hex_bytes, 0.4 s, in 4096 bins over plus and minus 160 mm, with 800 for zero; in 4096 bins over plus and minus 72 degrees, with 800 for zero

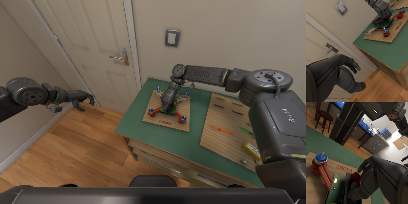R 88 467 353, 0 100 0, -63 0 -78, 19, tips 13 17 90, 14 61 92, 5 36 62, -8 34 56, -18 33 50. L -315 390 299, 0 100 0, -50 0 -87, 32, tips 13 -17 104, 20 -62 105, 5 -62 105, -8 -34 55, -18 -32 50. Base. Head 0 50. Camera 562, 0 77 64, 100 0 0

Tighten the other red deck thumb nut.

7FB7FD7FB8057FC816DEA80D83F8018117A380380080080080080080080080080080080080080080080098F800800800800800800800800800800800800800800800800800800800800
